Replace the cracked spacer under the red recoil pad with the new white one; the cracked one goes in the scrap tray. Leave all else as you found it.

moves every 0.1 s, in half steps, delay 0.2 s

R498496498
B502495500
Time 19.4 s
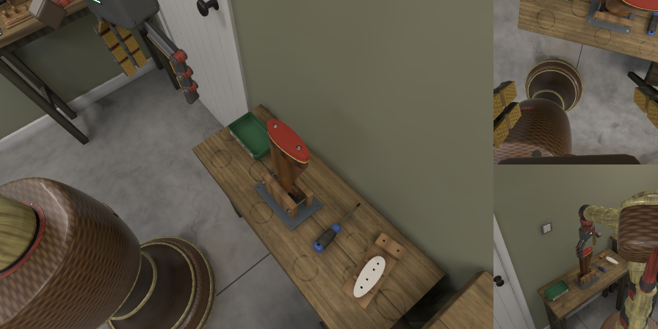C558 R455576337499600499579501439132e363475298

B506483500
B510470500
B512464500
B510469500
B506482500
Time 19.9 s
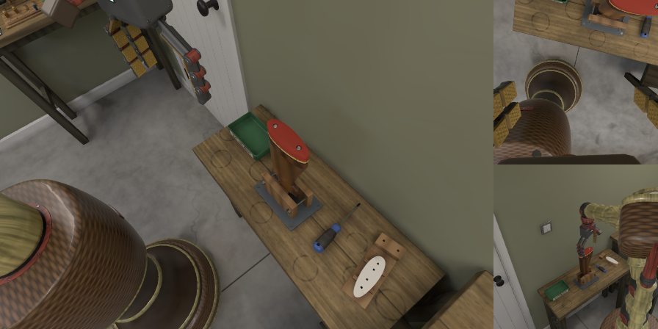C558 R465576334499600499579500439132e375475294

R482492504
hold
hold
hold
hold
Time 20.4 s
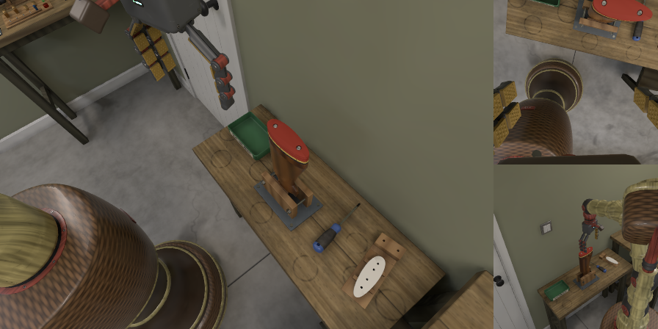C558 R468576333500600499579500439132e377475292

hold
hold
hold
hold
hold
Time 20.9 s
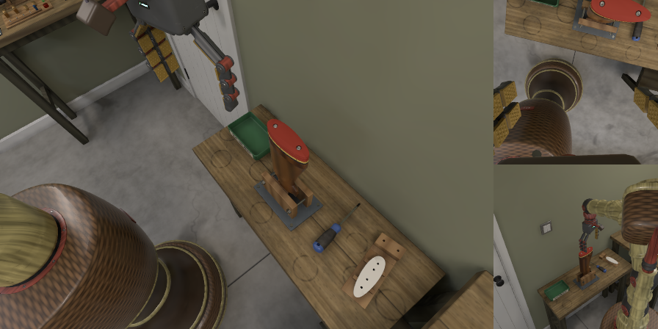C558 R470577332499600499579501439132e378475293

R498508490500500500460
R495522476500502500460
R494542458500502500460
R495558446500502500500
R500574439500504500460
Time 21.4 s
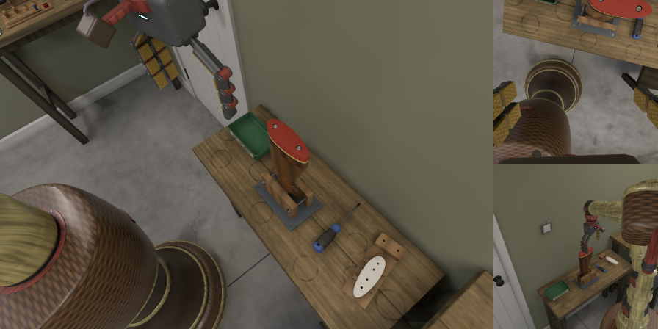C558 R469580329499600500578501438131e378475292

R508582439500504498460
R517586442500504498460
R524588446500504498460
R533588452500504498460
R538588458498504498461
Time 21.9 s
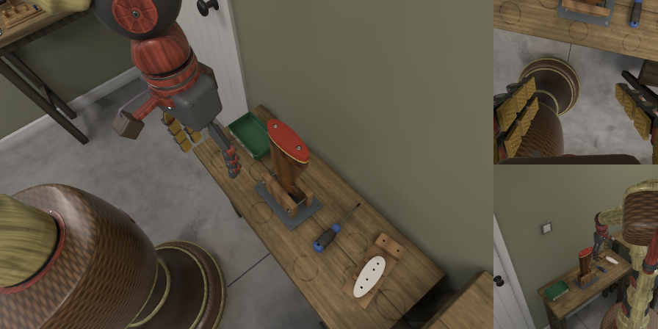C558 R471601314499600500576501435092e383477291

R543588463498504498500
R548586466500504498500
R554586473500504498500
R559584478500504498500
R562582483500504498500
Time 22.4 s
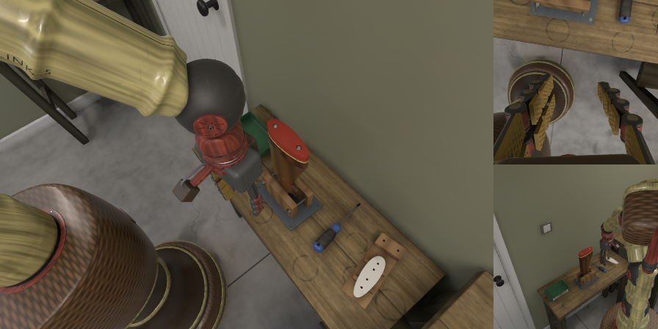C558 R483626303498600500574501433051e404485292

R567580487499504496500
R570578492499504496500
R571576496
R573574499500504498500
R576574503499504496500
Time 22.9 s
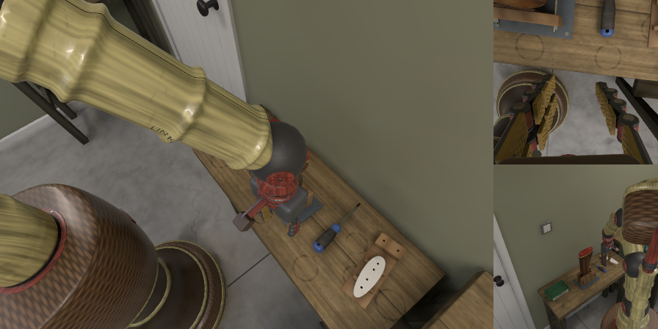C558 R501648300498600500571501430050e427500292

R577572507501504496500
R576570511501504496500
R572566512500504498500
R562560512500504498500
R545546511
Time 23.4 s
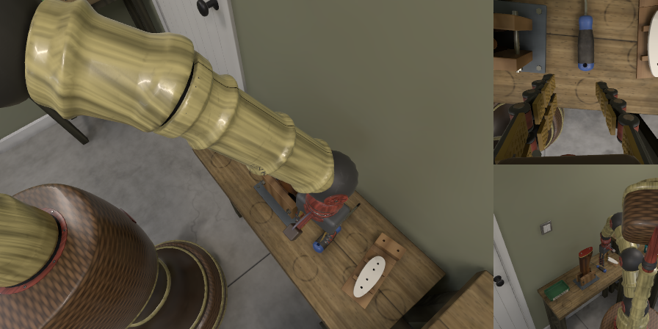C558 R521669301499600500569501427050e447520294

R528528509
R513508504
R502498502
hold
hold
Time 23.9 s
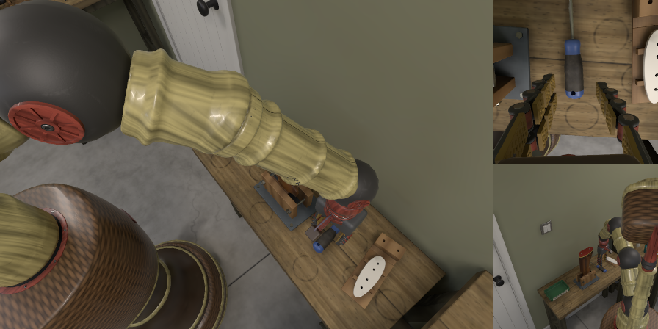C558 R530678302499600500568500426050e456533295

hold
hold
R496494501
R496492499
hold
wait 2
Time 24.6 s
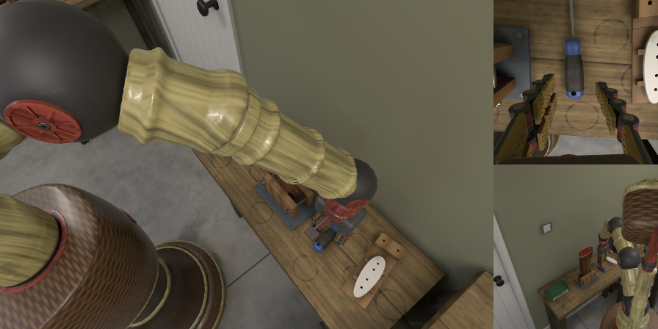C558 R530678302500600500568500426050e456533295

R498510500
R496526503
R496548503
R498560500
R496564501
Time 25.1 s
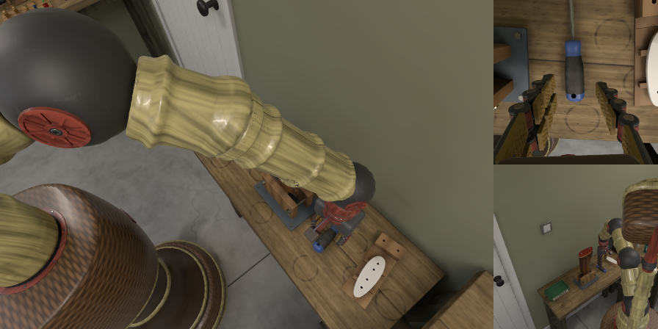C558 R530682303500600500568500426050e457535295

R498556500
R496542501
R498524498
R498508498
hold
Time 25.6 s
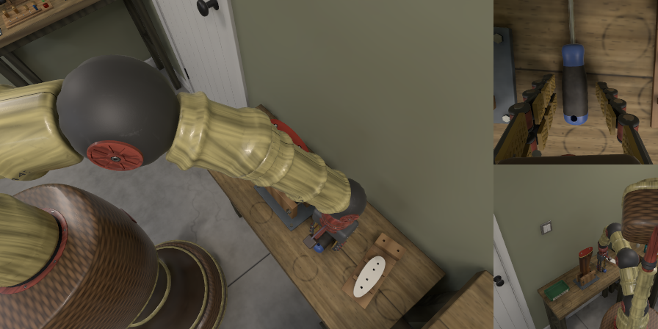C558 R530698303499600500568500426050e462547296

R496498501
hold
hold
hold
R498498498
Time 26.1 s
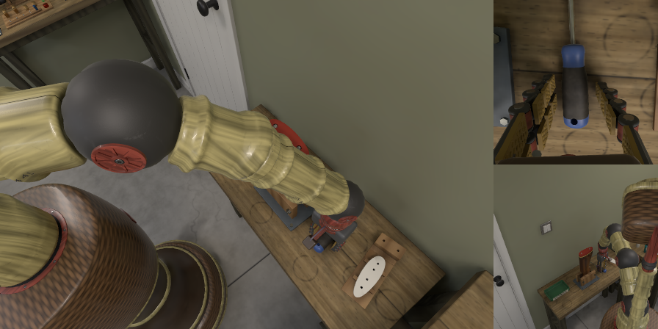C558 R529698303500600500568500426050e462548296

R498502498
R498504500
R498506500
R498506500
R498496500
hold
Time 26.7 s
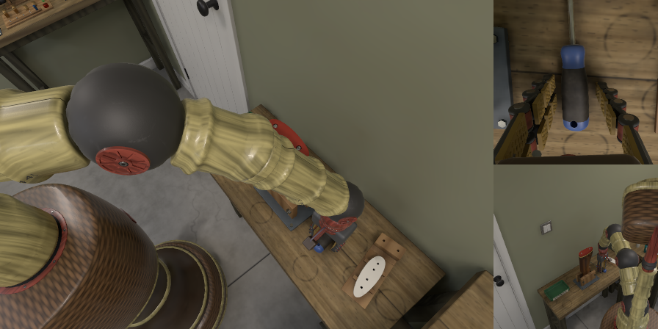C558 R529700303499600500568501426050e462549296

hold
hold
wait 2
R498494498
R498494498500500498460
R498494498500500498460
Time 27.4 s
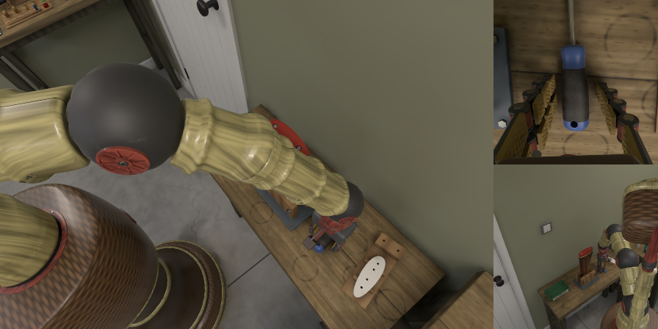C558 R529700303499600500568500426050e462549296

R498494500500500500460
hold
hold
R498496498500500500460
R498496498500500498460
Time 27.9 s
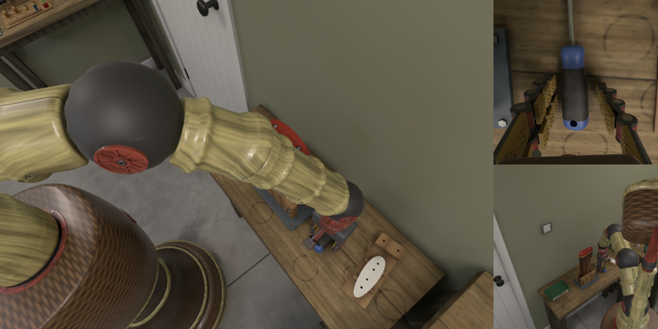C558 R530699303500600500568500426045e462548296

R498496500500500498466
hold
hold
hold
hold
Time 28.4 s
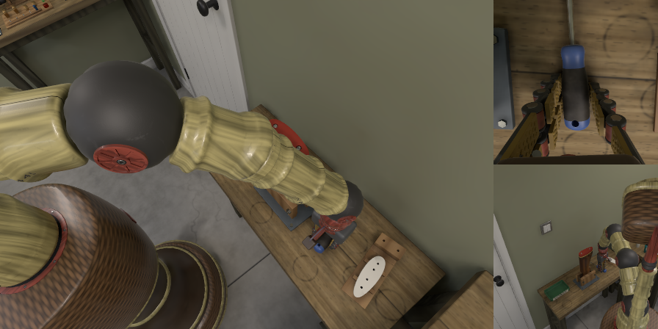C558 R530699303500600500568500426032e462548296

hold
hold
R498486498
R498472498
R496446501
R494424501
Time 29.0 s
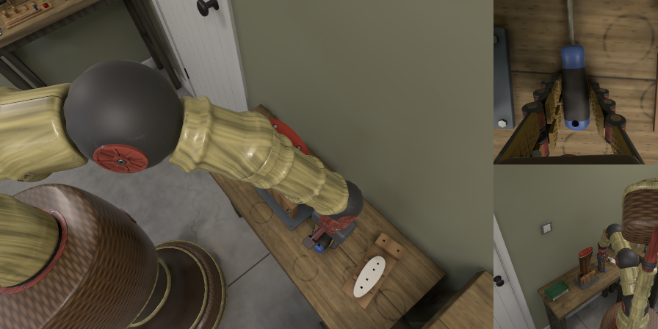C558 R530699303500600500568500427031e462548296

R496400501
R496388501500498502500
R496380503500494502500
R495380505500490502500
R491380508500484502500
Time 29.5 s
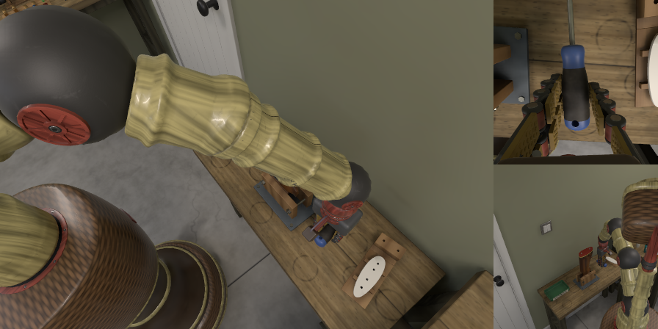C558 R529675303501600500569499427031e453529296

R491380508498478502500
R490380510496474503500
R488380513493470506500
R484380513484468511500
R485380515476468513500
